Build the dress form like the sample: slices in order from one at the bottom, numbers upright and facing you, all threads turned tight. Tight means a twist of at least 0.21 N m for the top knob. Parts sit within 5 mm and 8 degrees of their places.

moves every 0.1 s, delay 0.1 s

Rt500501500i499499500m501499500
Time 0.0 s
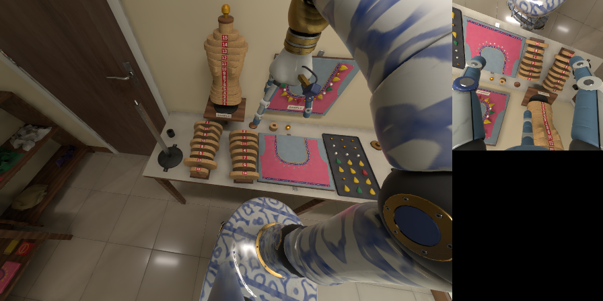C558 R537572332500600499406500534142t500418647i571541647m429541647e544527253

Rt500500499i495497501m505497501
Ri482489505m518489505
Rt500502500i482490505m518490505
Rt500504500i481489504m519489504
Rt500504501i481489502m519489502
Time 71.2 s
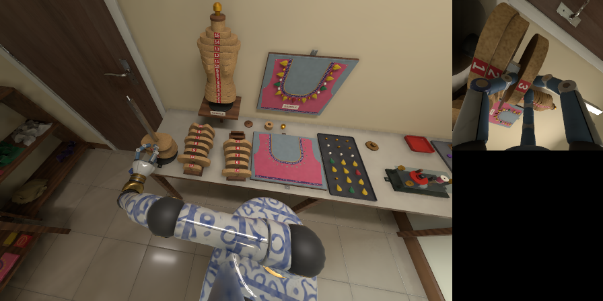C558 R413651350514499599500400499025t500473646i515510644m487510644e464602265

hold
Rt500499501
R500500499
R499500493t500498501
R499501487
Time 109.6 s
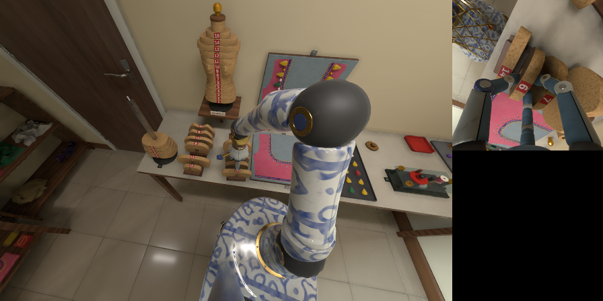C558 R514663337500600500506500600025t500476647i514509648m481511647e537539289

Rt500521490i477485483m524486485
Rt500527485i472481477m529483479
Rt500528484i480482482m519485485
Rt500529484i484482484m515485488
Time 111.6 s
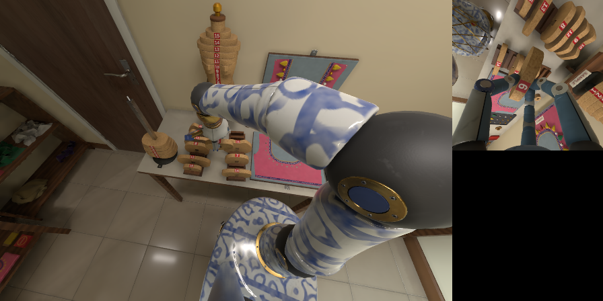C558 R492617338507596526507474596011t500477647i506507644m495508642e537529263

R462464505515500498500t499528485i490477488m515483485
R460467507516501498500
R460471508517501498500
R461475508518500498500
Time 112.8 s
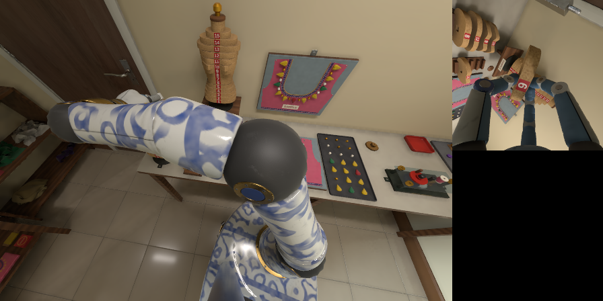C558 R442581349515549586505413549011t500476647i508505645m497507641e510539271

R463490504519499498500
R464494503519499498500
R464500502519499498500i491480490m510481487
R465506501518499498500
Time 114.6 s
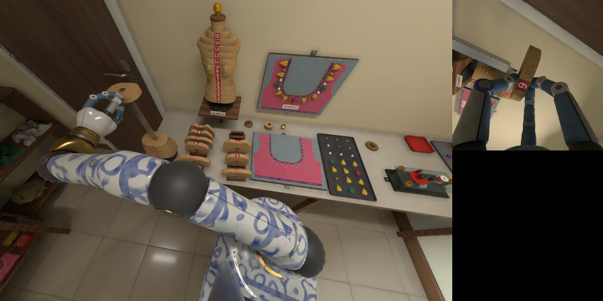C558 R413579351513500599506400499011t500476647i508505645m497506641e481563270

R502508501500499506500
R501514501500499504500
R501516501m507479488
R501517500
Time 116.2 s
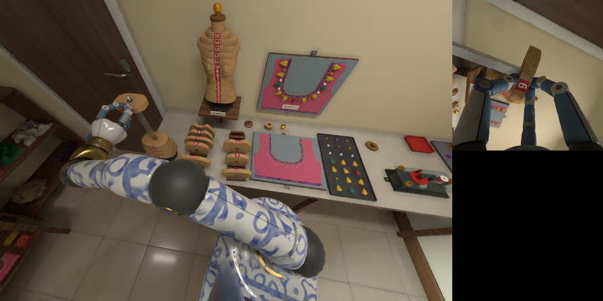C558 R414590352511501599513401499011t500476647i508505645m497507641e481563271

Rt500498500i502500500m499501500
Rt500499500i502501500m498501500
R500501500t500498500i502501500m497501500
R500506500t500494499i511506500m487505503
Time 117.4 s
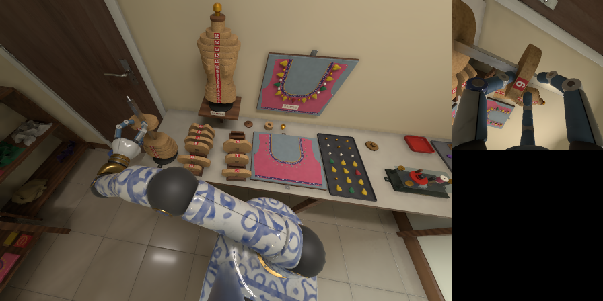C558 R414617352511500599506400499041t500468646i524513646m478513646e475575273

R500538500499500496500
R501528500
R501519500500499499500
R500509500
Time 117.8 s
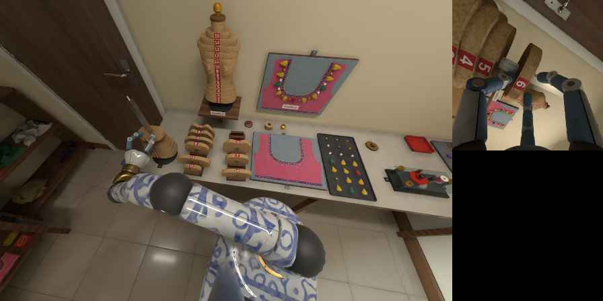C558 R414634352511500599500400500041t500468646i524513646m477514646e471586274

hold
hold
hold
Rt500498501
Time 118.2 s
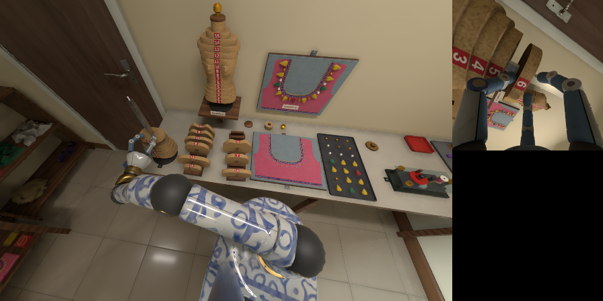C558 R414636352511500599500400500041t500469646i524513646m477514646e470587274

hold
R500500499
R500501493
R499501487
R498502482t500499500
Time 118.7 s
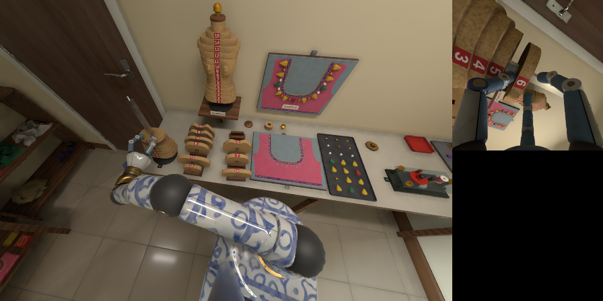C558 R414636351510500599500400500041t500468647i524513646m477514646e470587274

R499502481
R506499486498500499500t500501499
R514494491494500499500t500503499
R526490495489500499500t500504500
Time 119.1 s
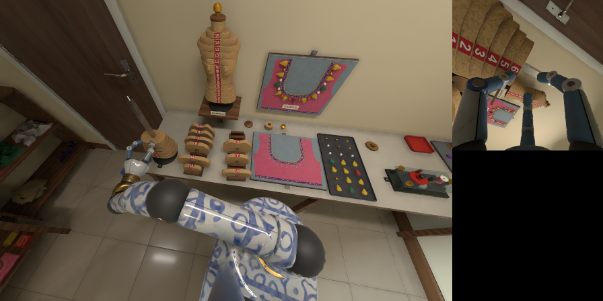C558 R414637344510501599499400501042t500467647i524513646m477514646e470585271

R536486496486500499500t500504500
R544484497483500499500t500503500
R546484496482500499500t500502500
R547484496481500499500
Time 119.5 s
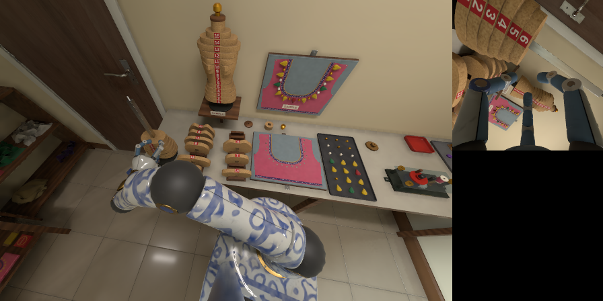C558 R428632341509520598498402520039t500472646i524513646m477514646e482564273

R547485497481500500500
R547487497481501500500
R547489497481501500500
R546491496481501500500
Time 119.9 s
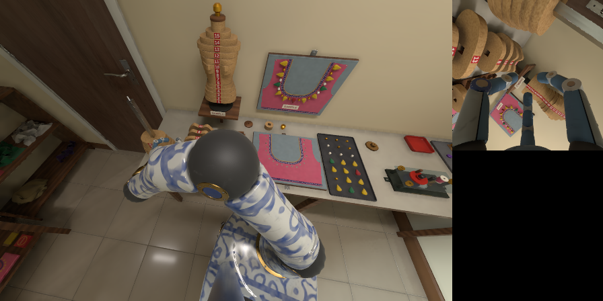C558 R451626339508549587497413549038t500473647i524513646m477514646e509540272

R545494497481501500500
R544497498481501501500
R544500499481502501500
R543504500481502501500
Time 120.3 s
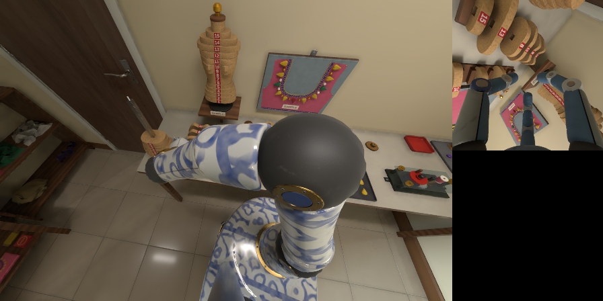C558 R468625337508568573497427568038t500473647i524513646m477514646e523533267

R541509502481502502500
R540513505481502502500
R539516507482502502500
R536520509482501502500
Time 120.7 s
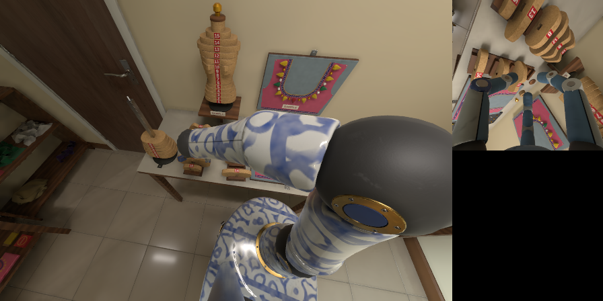C558 R487629337507586551501449586038t500473647i524513646m477514646e534529263

R535524510482501502500
R535528512482502502500
R534531513482501503500
R531532513483501503500
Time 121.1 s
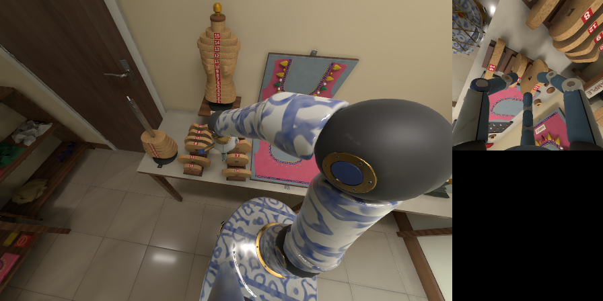C558 R502640341505596526504474596038t500473647i524513646m477514646e537531271

R527531513485501502500
R520525510489500502500
R513516507493500501500
R507507503
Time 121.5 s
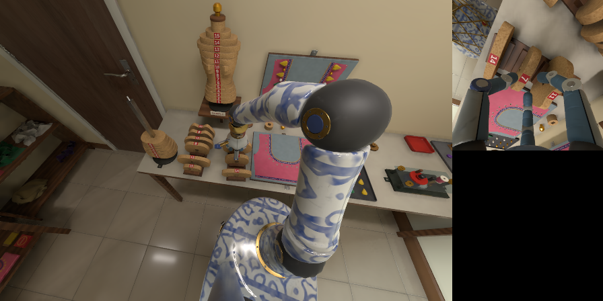C558 R514653345501600503506497600038t500473647i524513646m477514646e540537287

R502502501499500500500
hold
hold
hold
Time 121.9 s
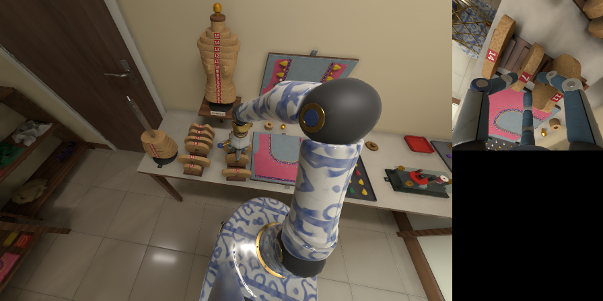C558 R516655346500600500506500600038t500473647i524513646m477514646e541539291

R499507500
R498513500500501500500
R498514500
R500513499
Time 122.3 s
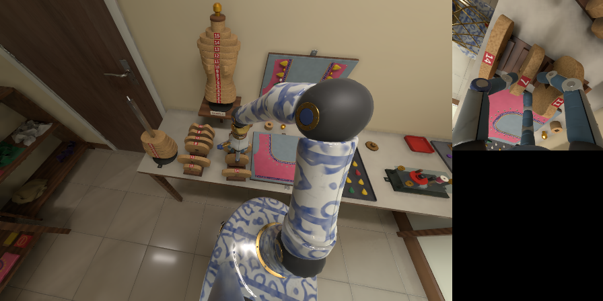C558 R515659346500600500507500600038t500473647i524513646m477514646e541540292

hold
R500502500
hold
hold
hold
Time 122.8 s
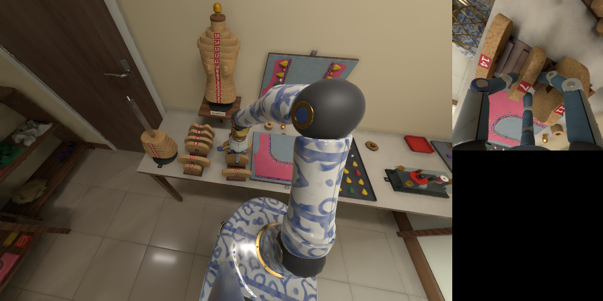C558 R515662346500600500507500600038t500473647i524513646m477514646e540542294

R500501500t500505500i496498500m503498500
hold
R500501500t500505500i496498500m503498500
R500501500t500505500i496498500m503498500
Rt500501500i496498500m503498500
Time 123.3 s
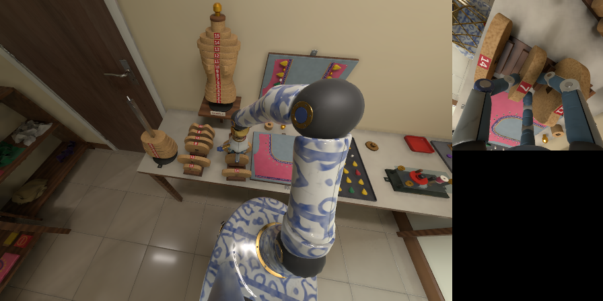C558 R515662346500600500507500600031t500477647i520512647m479512646e540542295

Rt500499500i501500500m503498500
Ri501500500m504497500
Rm504497500
Rm504497500
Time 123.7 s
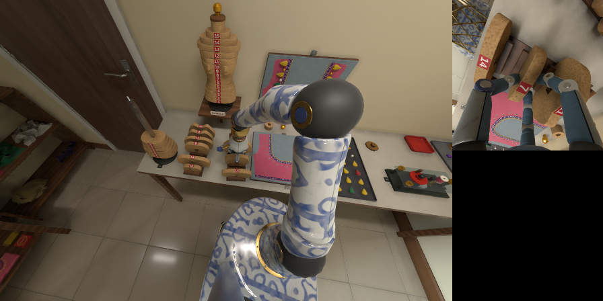C558 R515662346500600500507500600029t500476647i520512647m483511647e540542295

Rt500511496i488493495m510494495
Rt500520491i477486487m520488487
Rt500527485i470482479m527483479
Rt500526485i479484484m520483483
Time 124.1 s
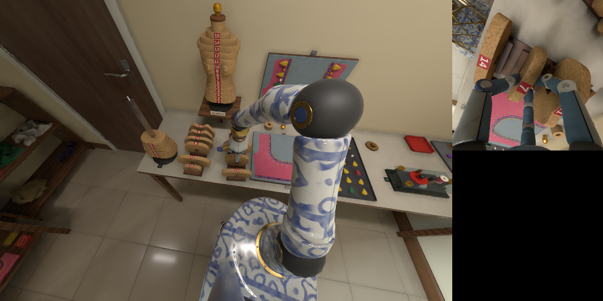C558 R515662346500600500507500600014t500478646i508509643m493509643e540542295

Rt500528484i486484488m514483487
R501498500t500526486i487483489m513482488
R500491499i488482489m513481488
R500482499
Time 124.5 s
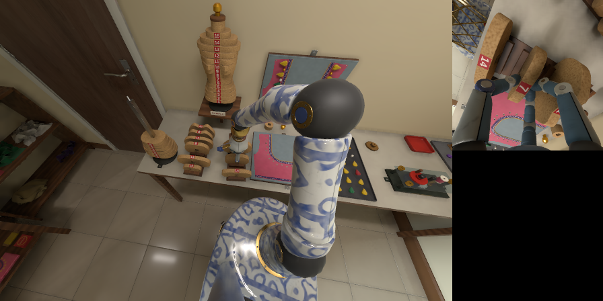C558 R515662346500600500507500600012t500479646i506509642m495509642e540542295

R498474500501500500500i489482488m512480487
R494467501503500499500
R484461503506501498500t500527485i489482489m510480488
R474460505509501498500t500528485i490481489
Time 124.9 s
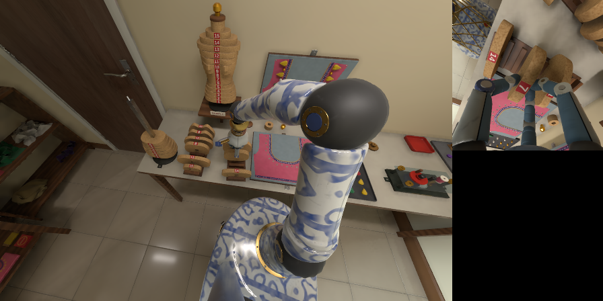C558 R513649346501600504507496600012t500478646i506508642m495508642e540537288

R467462507512501497500
R464464509514501497500t500528484i491481490m509479488
R462465509514501497500
R461466509515500497500i493481491m508478489
